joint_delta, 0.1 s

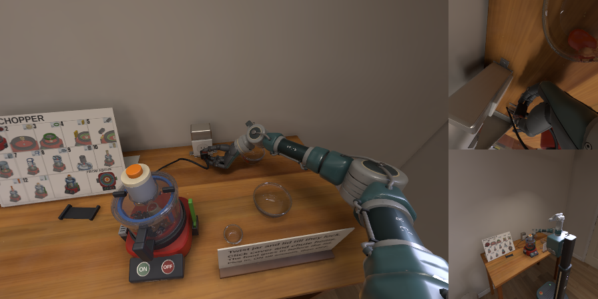R joints 71 40 -82 74 -57 50 -65, 645 -20 74, 20 98 -2, -1 -2 -100, 26, tips 15 27 124, 24 68 125, 6 68 125, -10 43 56, -22 42 51. Torso joints 685. Base. Camera 137 -16 553, 74 -11 -67, -15 -99 0

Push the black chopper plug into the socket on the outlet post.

R500500500501500499501485t505534486i498483494m499484494r500500500l501499501 B500500500
